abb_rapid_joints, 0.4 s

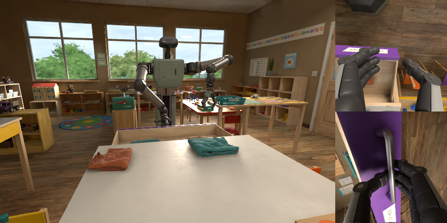R joints 72 11 -142 111 -15 -94 -25, 447 -68 700, 85 1 -52, -52 -2 -85, 0, tips 0 -8 143, 23 5 146, 0 4 146, -23 4 145. L joints 115 58 -125 126 -73 3 65, 417 298 881, -1 1 -100, 0 100 1, 47, tips 0 33 145, 23 -32 147, 0 -32 146, -23 -32 146. Torso joints 692. Base. Camera 1703 -272 1167, -96 16 -23, 16 99 0
T_ROB_R: MoveAbsJ [71.7,10.6,-142.2,110.8,-15.3,-93.6,-25.0], vmax, fine, tool0;
T_ROB_R: g_MoveTo 0.0;
T_ROB_R: Set_thumb [0.0,-8.2,142.7];
T_ROB_R: Set_index [23.0,4.7,145.8];
T_ROB_R: Set_middle [0.0,4.1,146.0];
T_ROB_R: Set_ring [-23.0,4.3,145.4];
T_ROB_L: MoveAbsJ [115.4,58.2,-124.6,126.4,-72.9,3.1,64.9], vmax, fine, tool0;
T_ROB_L: g_MoveTo 47.1;
T_ROB_L: Set_thumb [0.0,33.1,144.9];
T_ROB_L: Set_index [23.0,-31.7,146.5];
T_ROB_L: Set_middle [0.0,-31.7,146.2];
T_ROB_L: Set_ring [-23.0,-31.6,146.4];
Set_torso [691.7];
Set_base [0.0,0.0,0.0];

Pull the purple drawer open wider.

T_ROB_R: MoveAbsJ [70.5,10.5,-142.4,112.7,-15.4,-96.1,-25.0], vmax, fine, tool0;
T_ROB_R: Set_thumb [0.0,11.8,131.3];
T_ROB_R: Set_index [23.0,-7.0,140.0];
T_ROB_R: Set_middle [0.0,-9.0,139.4];
T_ROB_R: Set_ring [-23.0,-6.6,139.9];
T_ROB_L: MoveAbsJ [115.4,58.3,-124.6,126.6,-72.9,3.0,65.0], vmax, fine, tool0;
T_ROB_L: g_MoveTo 47.6;
T_ROB_L: Set_thumb [0.0,33.4,145.0];
T_ROB_L: Set_middle [0.0,-32.0,146.2];
